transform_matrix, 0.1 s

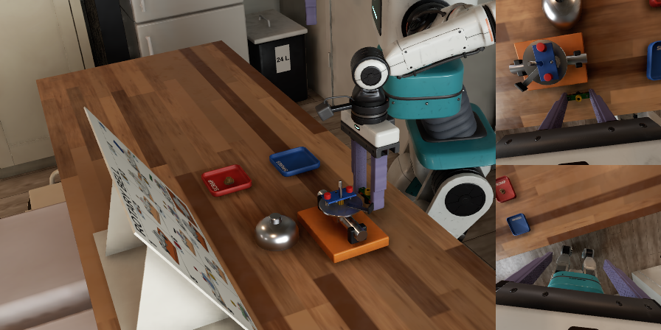R 304 20 1166, 0 0 -100, 0 -100 0, 128. L 211 505 945, 0 0 -100, 43 -90 0, 53. Base. Camera 310 1528 1616, 11 -86 -50, -99 -7 -9
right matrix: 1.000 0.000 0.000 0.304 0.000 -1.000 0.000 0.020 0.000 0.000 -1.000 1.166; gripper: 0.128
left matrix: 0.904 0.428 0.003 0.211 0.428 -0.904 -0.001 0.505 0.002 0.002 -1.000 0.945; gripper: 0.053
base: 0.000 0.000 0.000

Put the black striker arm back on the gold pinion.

right matrix: 1.000 0.000 0.000 0.304 0.000 -1.000 0.000 0.019 0.000 0.000 -1.000 1.166
left matrix: 0.904 0.428 0.002 0.219 0.428 -0.904 -0.002 0.516 0.001 0.003 -1.000 0.985; gripper: 0.047
